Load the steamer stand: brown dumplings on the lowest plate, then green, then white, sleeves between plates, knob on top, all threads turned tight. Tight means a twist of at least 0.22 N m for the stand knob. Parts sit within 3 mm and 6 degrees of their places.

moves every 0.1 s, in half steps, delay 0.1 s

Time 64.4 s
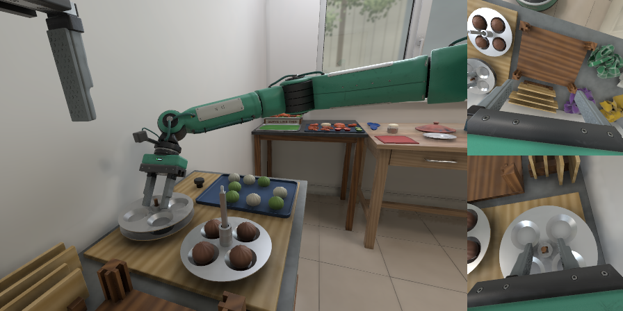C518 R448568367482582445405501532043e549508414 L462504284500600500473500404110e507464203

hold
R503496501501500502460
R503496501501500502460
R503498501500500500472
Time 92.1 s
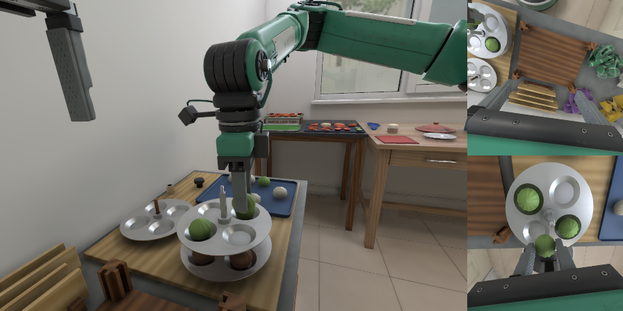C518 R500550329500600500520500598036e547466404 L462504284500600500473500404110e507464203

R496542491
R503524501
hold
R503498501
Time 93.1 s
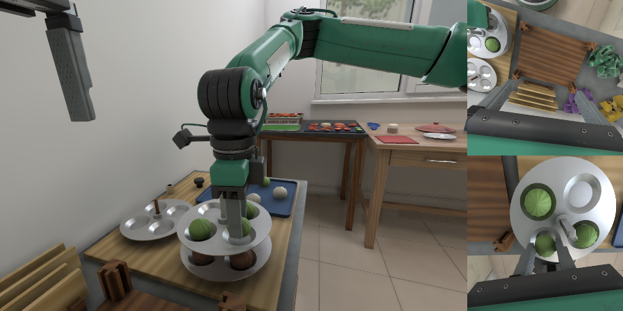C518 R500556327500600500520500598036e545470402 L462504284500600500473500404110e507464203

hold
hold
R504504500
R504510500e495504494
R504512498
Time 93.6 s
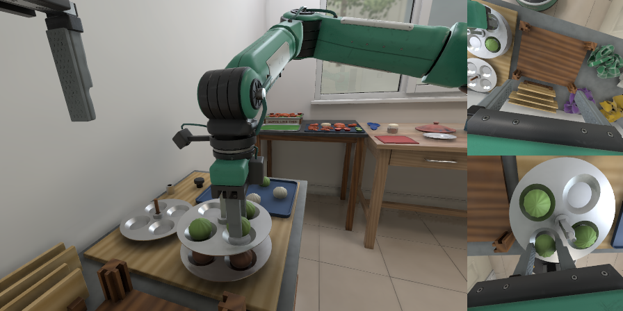C518 R500557328500600500520500598036e545470402 L462504284500600500473500404110e507464203

R502508499
R503504501
hold
hold
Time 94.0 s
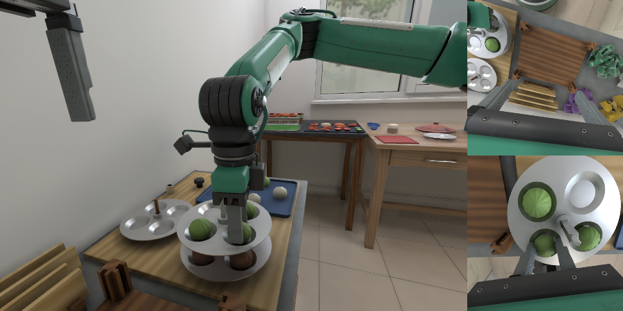C518 R500559327500600500520500598036e545470402 L462504284500600500473500404110e507464203

hold
R503498501500500500516
hold
hold
hold
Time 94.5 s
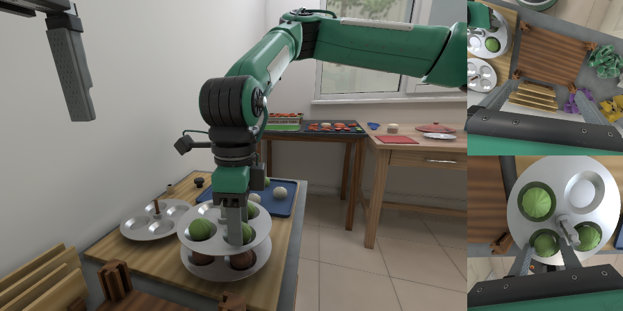C518 R500559328500600500520500598052e545470402 L462504284500600500473500404110e507464203

R503484501
R503458501
R504436514
R510428537
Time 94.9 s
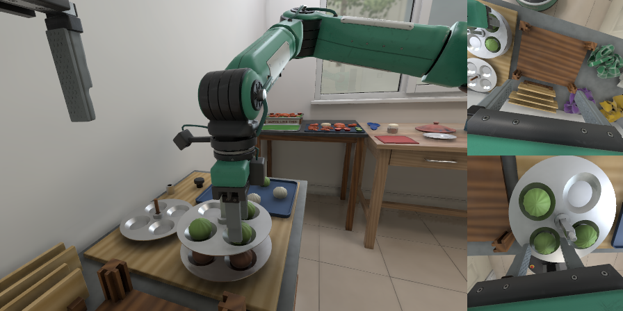C518 R500553328500600500520500598052e547467403 L462504284500600500473500404110e507464203

R519444566
R525478590
R527510600e552506571
R526526602
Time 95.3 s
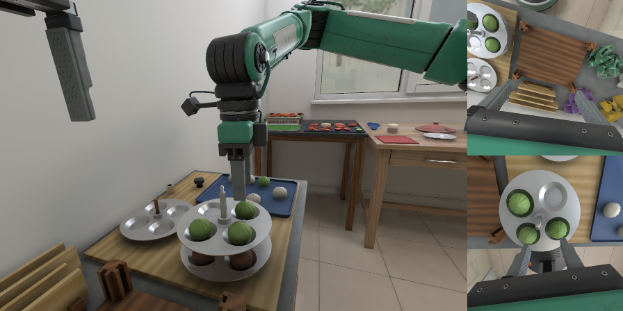C518 R504545343500600500520500598052e558464417 L462504284500600500473500404110e507464203

R527530600
R526530598
R527530600
R526530598e559522554
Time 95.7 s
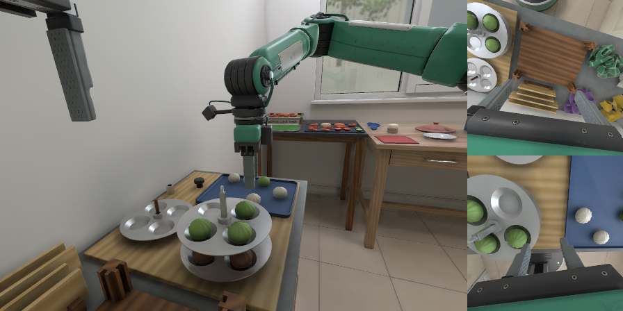C518 R509551362500600500520500598052e568468429 L462504284500600500473500404110e507464203

R526530598e561520549
R526528598e563524546
R525530599e564528546
R525530599e561526538
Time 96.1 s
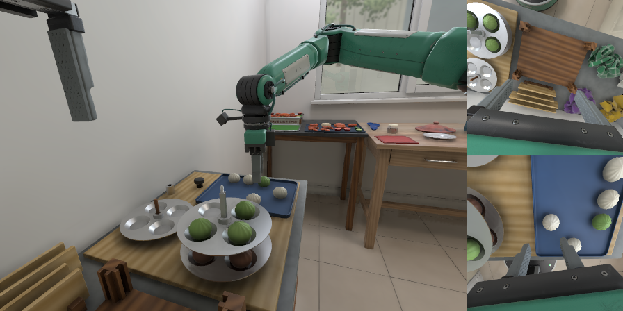C518 R515558386500600500520500598052e586474443 L462504284500600500473500404110e507464203

R524530597e562526536
R526528596e560526530
R523526586e553530526
R519520566e542534521
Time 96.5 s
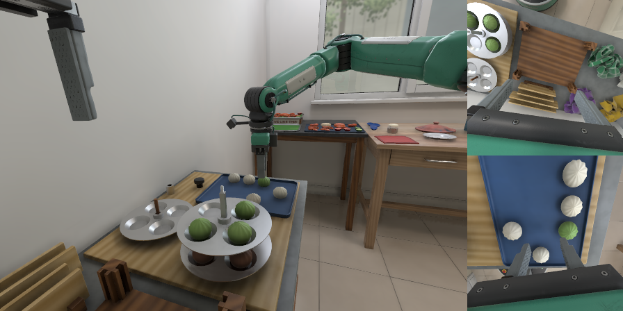C518 R521565408500600500520500598052e600480450 L462504284500600500473500404110e507464203

R512512541e523528512
R506504517e509514505
Re497500499
hold
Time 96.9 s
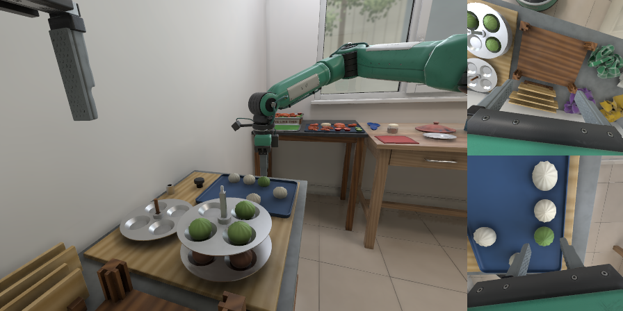C518 R523568416500600500520500598052e604484451 L462504285500600500473500404110e507464203

hold
hold
hold
R501498497
R500498496
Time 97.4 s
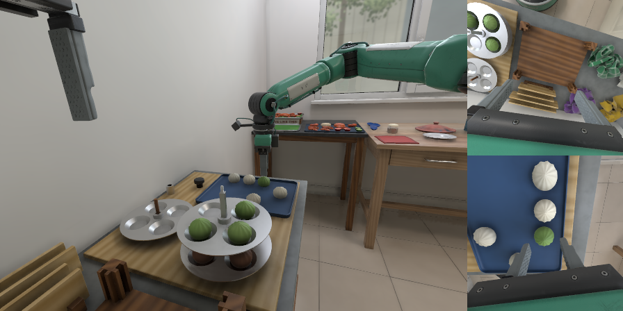C518 R523568415500600500520500598052e603483451 L462504284500600500473500404110e507464203

hold
hold
hold
R499518498
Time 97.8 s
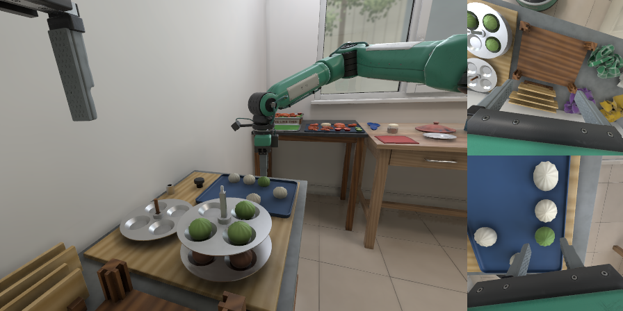C518 R522568415500600500520500598052e603483451 L462504284500600500473500404110e507464203

R497538499
R499542498
R502534499
R502516499
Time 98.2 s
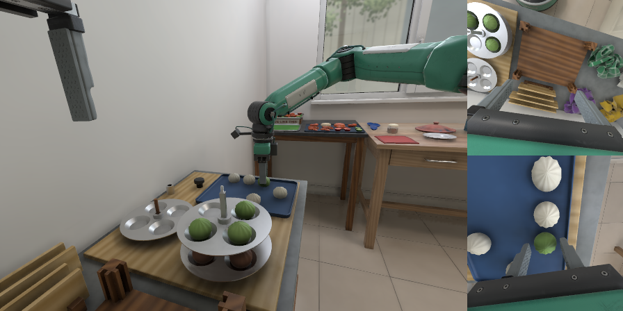C518 R522575415501600500520500598052e601486451 L462504284500600500473500404110e507464203

hold
R501498497
R501498497501500502483
hold
hold
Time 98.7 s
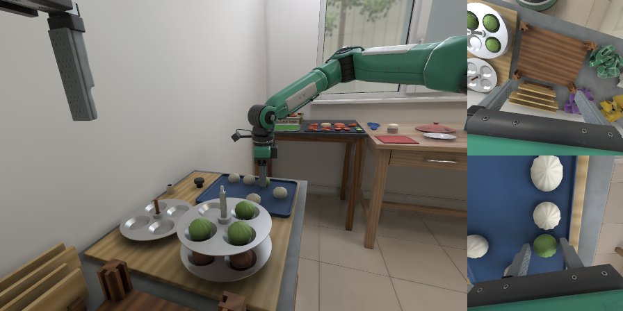C518 R522577415500600500520500598051e601487451 L462504284500600500473500404110e507464203

hold
R502494499
R502490499
R502480499
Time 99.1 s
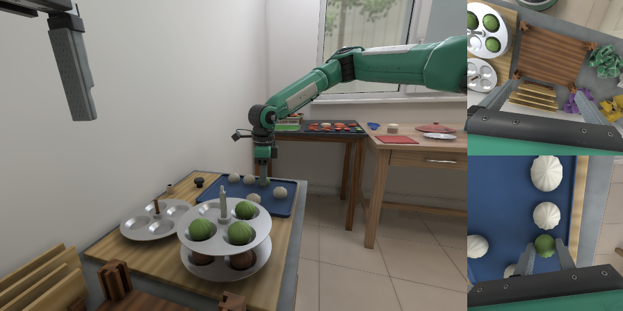C518 R522576415500600500520500598036e601487451 L462504284500600500473500404110e507464203

R502466499
R501466497
R503482497
hold
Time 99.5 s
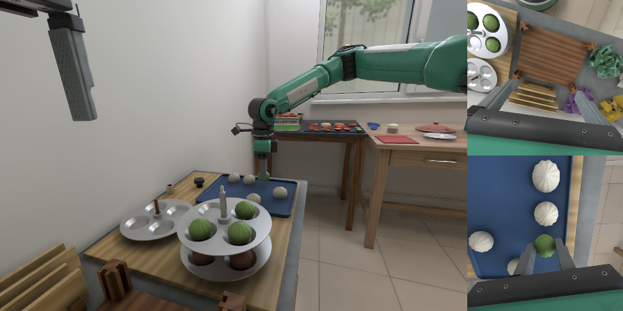C518 R522571415500600500520500598036e602485451 L462504284500600500473500404110e507464203

hold
R495476489
R489456476
R475452450e457474482
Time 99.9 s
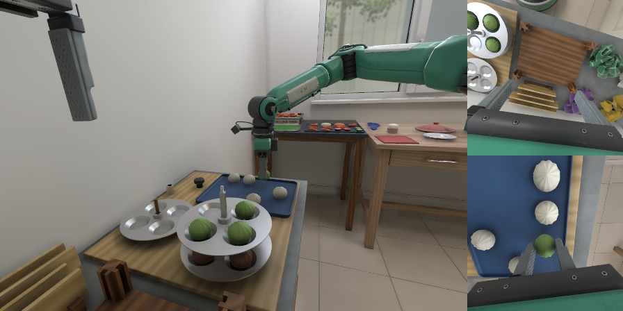C518 R521568414500600500520500598036e601484451 L462504285500600500473500404110e507464203

R465462426e432472471
R457468414e423476465
R456474412e421484461
R456476412e421484456
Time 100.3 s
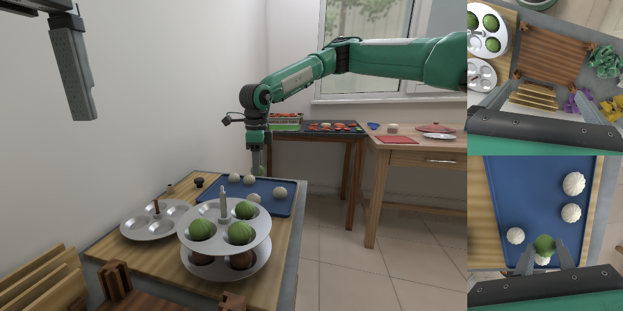C518 R514561401500600500520500598036e591479446 L462504284500600500473500404110e507464203

R456476412e421484452
R456476412e424486448
R456476412e427488445
R456476412e430488442
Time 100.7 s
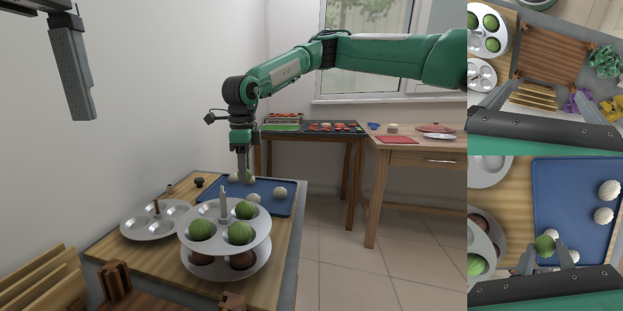C518 R502556379500600500520500598036e571474433 L462504284500600500473500404110e507464203

R456476412e433490438
R457476414e436492435
R457478414e439496433
R460492420e442504434
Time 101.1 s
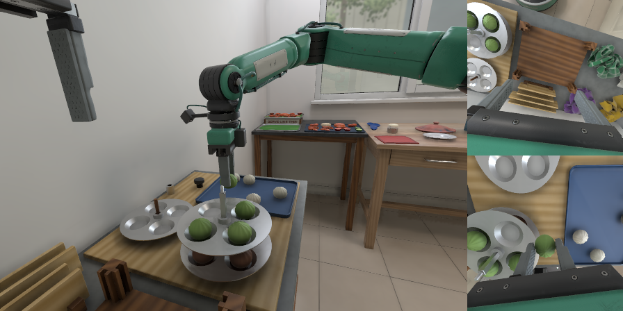C518 R493551363500600500520500598036e560472423 L462504284500600500473500404110e507464203

R467510431e450512441
R481526458e465520461
R493532485e481524482
R500522500e494514496
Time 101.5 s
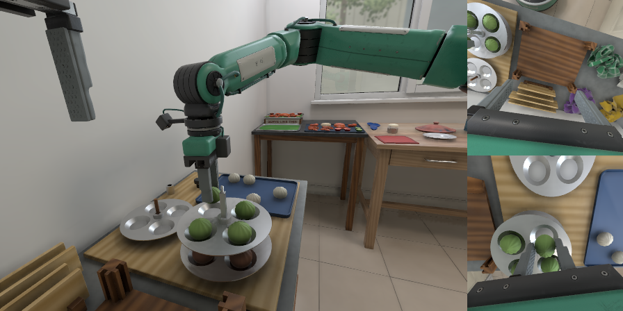C518 R486554348500600501520499598036e550475411 L462504284500600500473500404110e507464203

hold
hold
hold
hold
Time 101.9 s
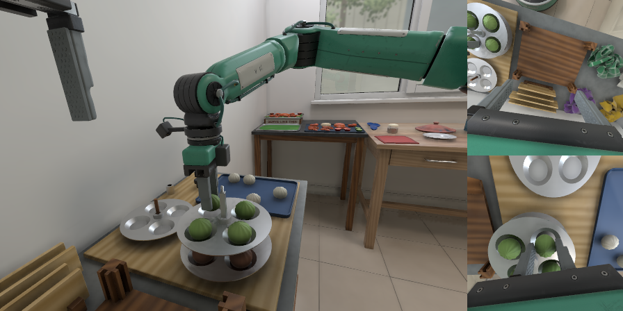C518 R486556348500600500520500598036e549475411 L462504284500600500473500404110e507464203

hold
hold
R503498503
hold
hold
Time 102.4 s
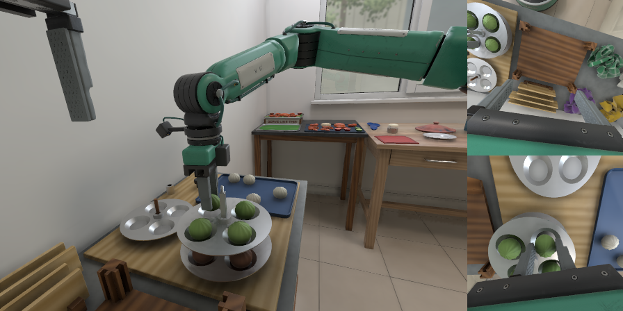C518 R486556349500600500520500598036e550475412 L462504284500600500473500404110e507464203

hold
R503506501
R503512501
R503514501
R502508499
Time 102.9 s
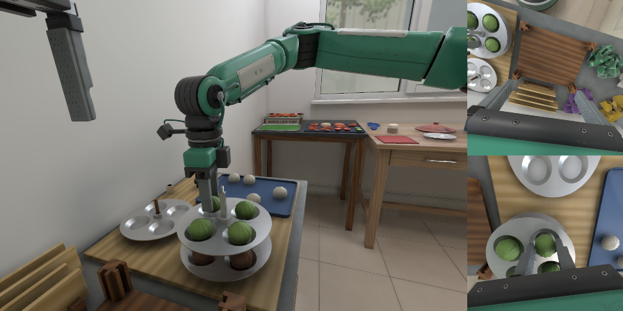C518 R486558349500600500520500598036e549476412 L462504284500600500473500404110e507464203

R504504498
hold
R503498501
hold
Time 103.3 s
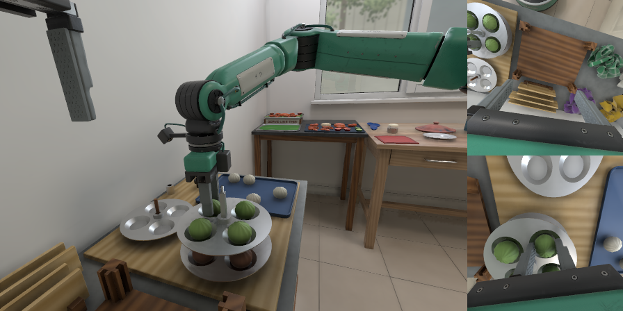C518 R486559349500600500520500598036e549477412 L462504284500600500473500404110e507464203

R503498501500500500516
hold
hold
hold
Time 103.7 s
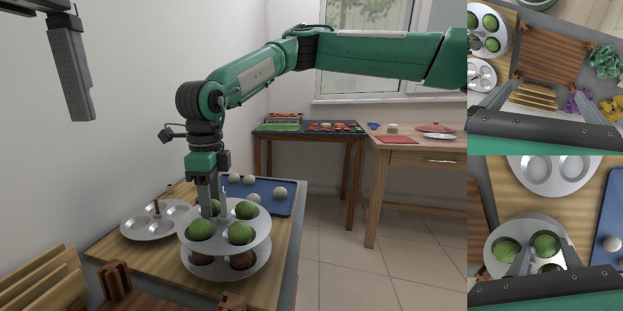C518 R486559349500600500520500598052e549477412 L462504284500600500473500404110e507464203

R502494499
R502474499
R497452503
R479448521501500508500
R454458540503500516488
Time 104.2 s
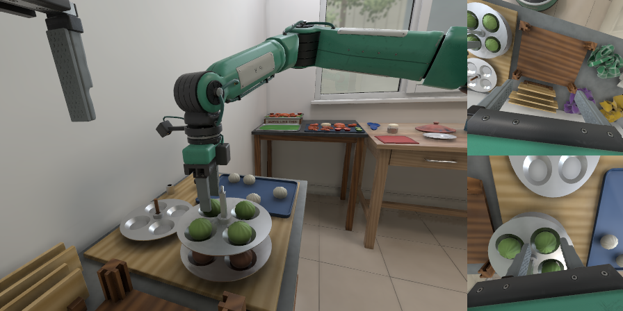C518 R485552349499600500520500598052e551473412 L462504284500600500473500404110e507464203

R436486553503500521500
R427512561504502523500
R427528568504500523500
R431528571504500523500e500526509
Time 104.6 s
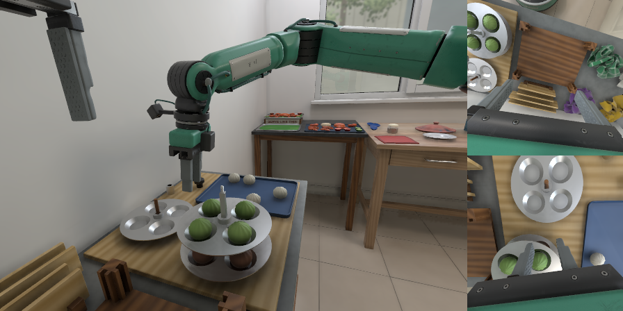C518 R471551361484599503521500598040e552475415 L462504284500600500473500404110e507464203

R437528574504500523500e502522510
R440526577506500524500e503526512
R446528581506500524500e505532515
R450528584504500523500e508532518
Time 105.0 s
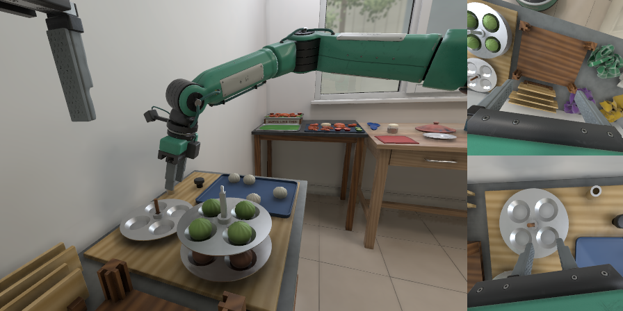C518 R458557376470595506521500598040e553479417 L462504284500600500473500404110e507464203

R454526588504500523500
R462526587504500523500
R468526589504500523500
R470524586505500522500
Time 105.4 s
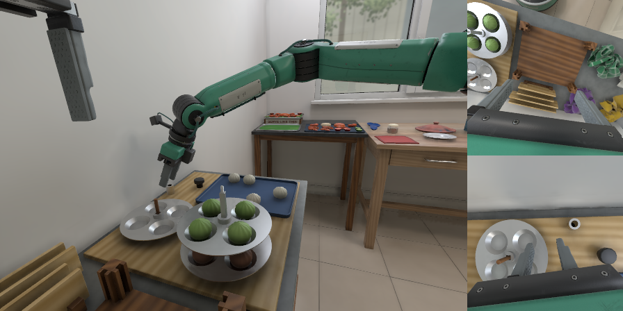C518 R448563395456589509521500598040e556485422 L462504284500600500473500404110e507464203

R477518572504500518500
R485514549503500512500
R494506525501500506500
R499500507
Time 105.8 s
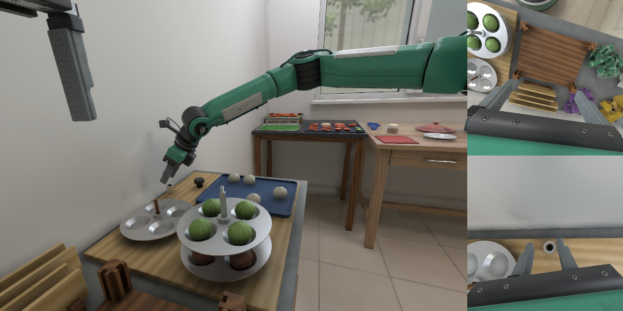C518 R443568411445583511520500598040e559491426 L462504284500600500473500404110e507464203

R502496499501500502500
hold
hold
hold
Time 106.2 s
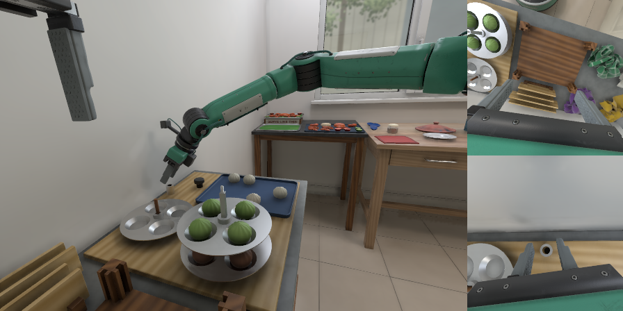C518 R443568411444582511520500598040e559491426 L462504284500600500473500404110e507464203

hold
hold
R503496497
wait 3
R502518499
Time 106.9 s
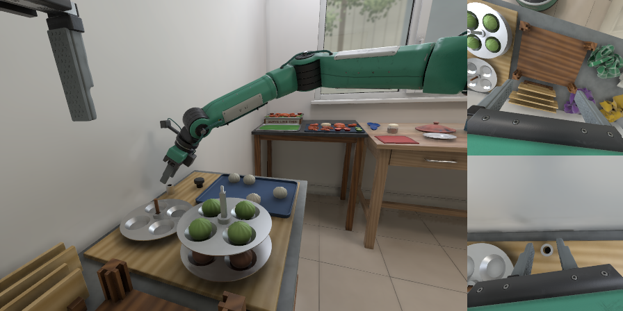C518 R443568411444582511520500598040e559491426 L462504284500600500473500404110e507464203

R502536499
R502540499
R502530499
R503516501
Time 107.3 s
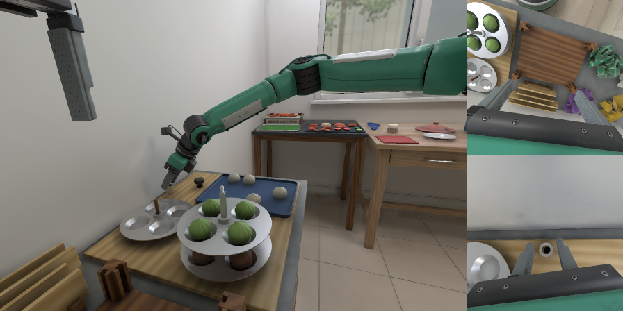C518 R442574411444582511520500598040e558494425 L462504284500600500473500404110e507464203

hold
R504498498
R504496498500500500460
hold
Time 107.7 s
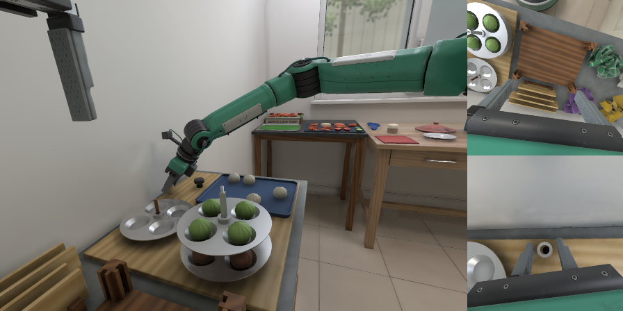C518 R443576411444582511520500598040e558496425 L462504284500600500473500404110e507464203

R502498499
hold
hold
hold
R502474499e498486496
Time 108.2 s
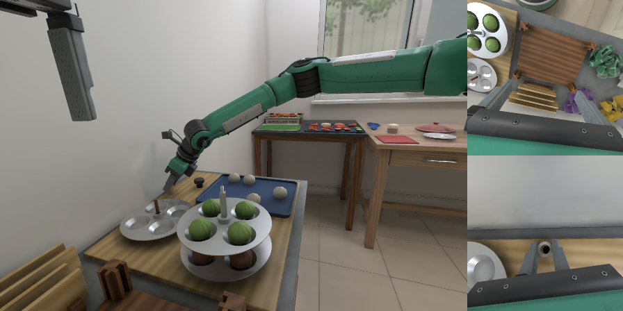C518 R443576411444582512520500598023e558496425 L462504284500600500473500404110e507464203

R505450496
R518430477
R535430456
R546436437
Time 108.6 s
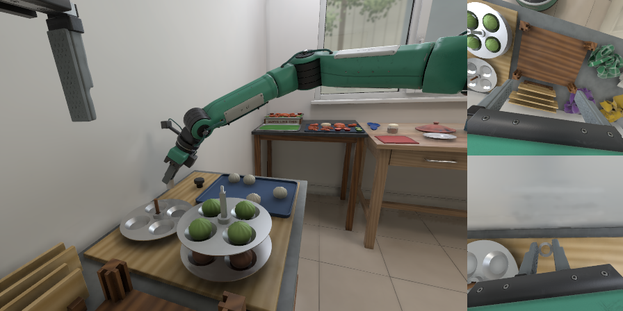C518 R446564406444582512520500598019e561487427 L462504284500600500473500404110e507464203

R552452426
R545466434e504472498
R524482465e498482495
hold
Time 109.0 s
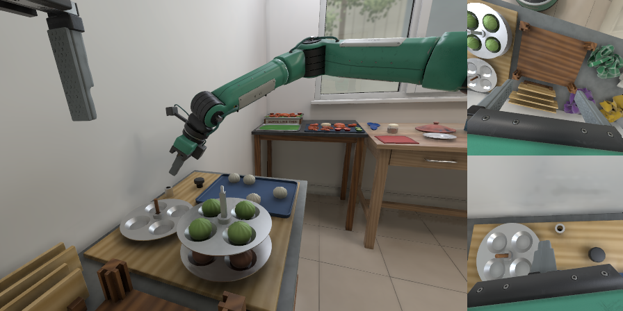C518 R454556394444582512520500598000e563480429 L462504284500600500473500404110e507464203

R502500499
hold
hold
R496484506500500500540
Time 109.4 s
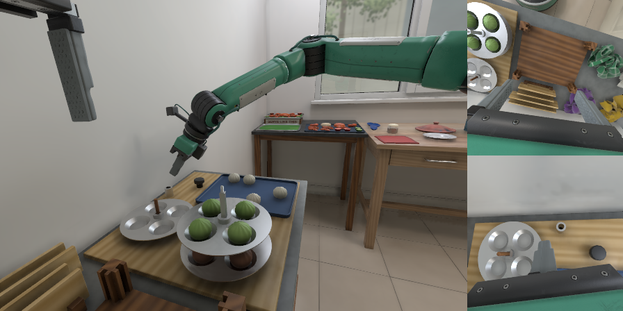C518 R454556394444582511520500598000e563480428 L462504284500600500473500404110e507464203

R486476517
R472494535
R461524546
R458544547
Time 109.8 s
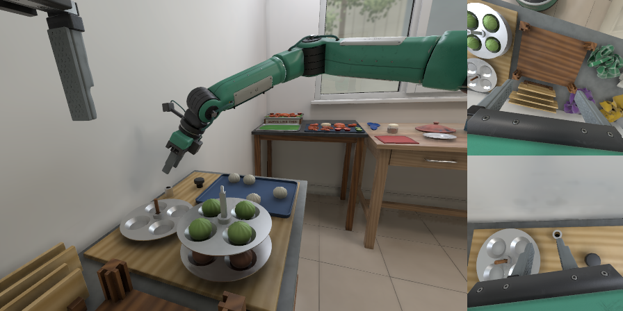C518 R449555399444582511520500598040e563481428 L462504284500600500473500404110e507464203

R465550540
R480546524
R492534510
R499518503
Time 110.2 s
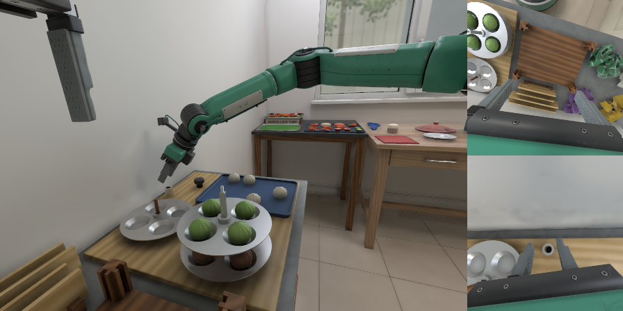C518 R442566407444582511520500598040e558490425 L462504284500600500473500404110e507464203

hold
hold
hold
R503518501
R503538501e488518488
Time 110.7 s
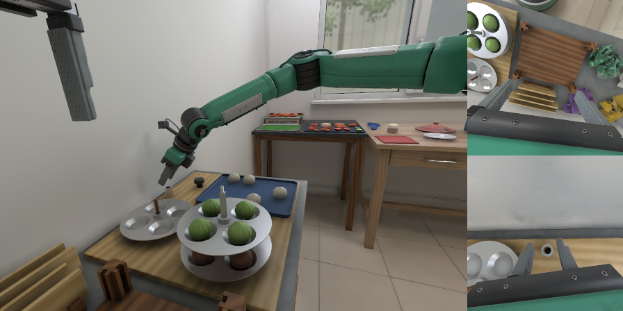C518 R442568407444582511520500598040e558491425 L462504284500600500473500404110e507464203

R503542501
R502528499
R504516498
hold
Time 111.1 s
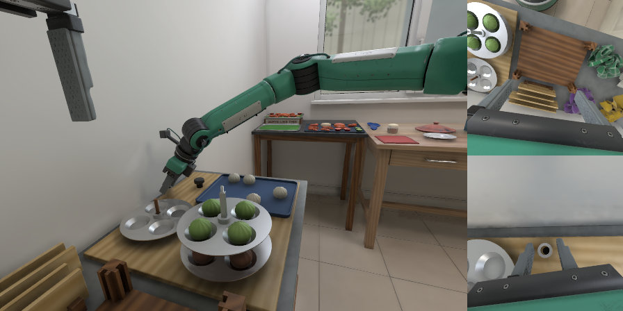C518 R442576407444582511520500598040e556494424 L462504284500600500473500404110e507464203

hold
R502496499500500500460
hold
hold
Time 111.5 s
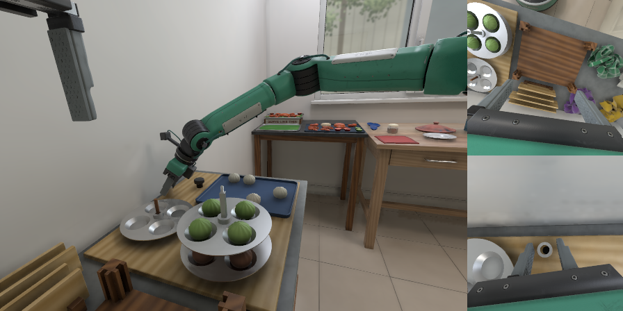C518 R442576407444582511520500598023e556494424 L462504284500600500473500404110e507464203

hold
hold
hold
R504472498
R506444495
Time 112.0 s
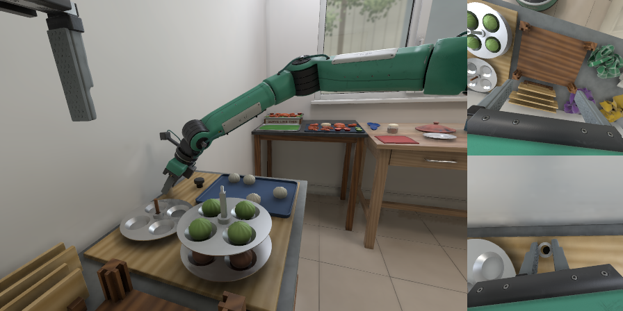C518 R443576407444582511520500598023e556494424 L462504284500600500473500404110e507464203

R523428472
R541428449
R553436432
R560448423e510458502
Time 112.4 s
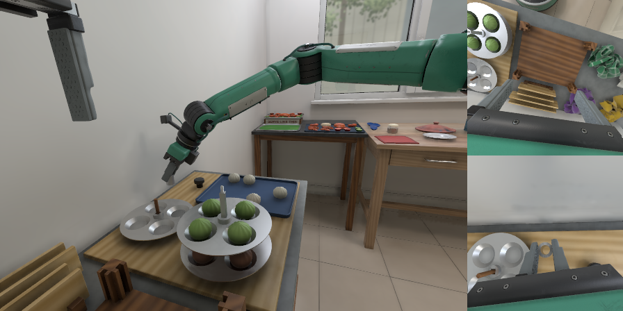C518 R448561400444582512520500598023e560486427 L462504284500600500473500404110e507464203

R562456418e505462498
R562456418e505464496
R562456418e500466491
R562456418
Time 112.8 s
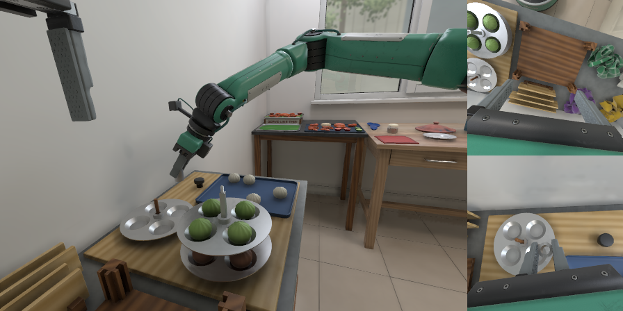C518 R462550380444582512520500598023e563475427 L462504284500600500473500404110e507464203

R562454418
R562456419
R562456418e489466474
R562456418e486462469
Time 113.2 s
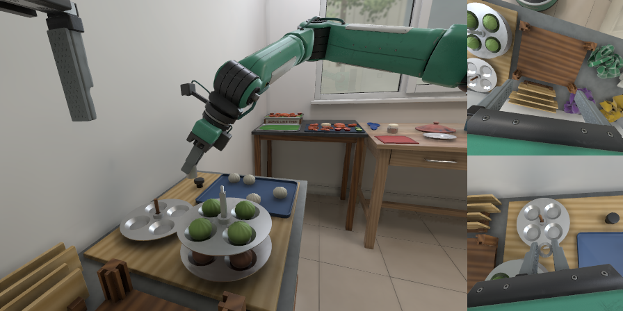C518 R473542364444582511520500598023e563470425 L462504284500600500473500404110e507464203

R562456418502500499500e483466466
R561458420e482468464
R557468426e481472462
R548484437e480482465
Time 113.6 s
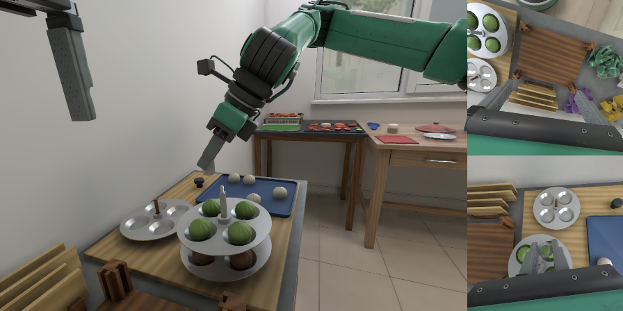C518 R487532344444582512520500598023e559460416 L462504284500600500473500404110e507464203

R530506460e480500476
R514522483e484514488
R506518495e491512495
Re497504499
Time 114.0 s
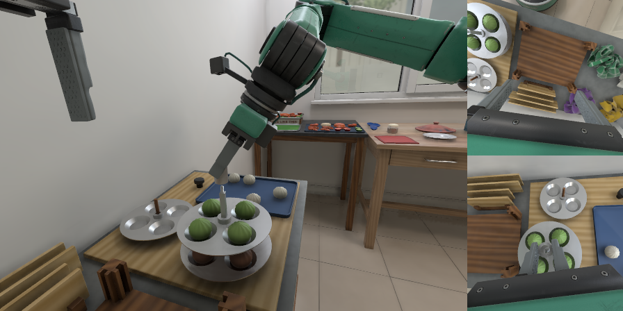C518 R491535339444582512520500598023e556460413 L462504284500600500473500404110e507464203

hold
R503498501
hold
hold
R502500504
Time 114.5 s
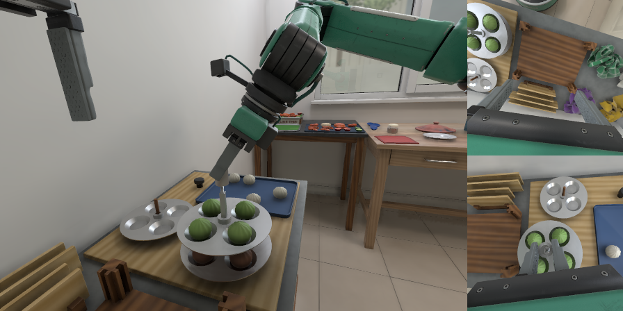C518 R491535339444582512520500598023e556460413 L462504284500600500473500404110e507464203

hold
hold
R503498501
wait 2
R502512499
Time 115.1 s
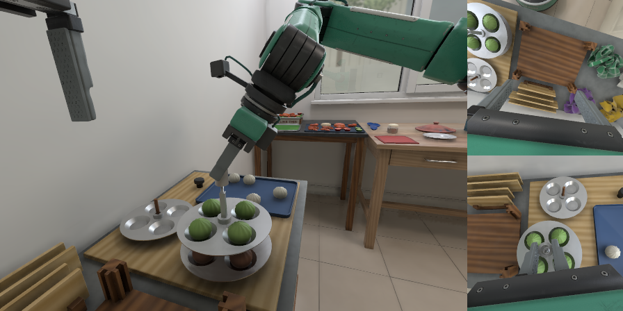C518 R491535339444582512520500598023e556460413 L462504284500600500473500404110e507464203

R503526497
R503530497
R502526499
R503532501
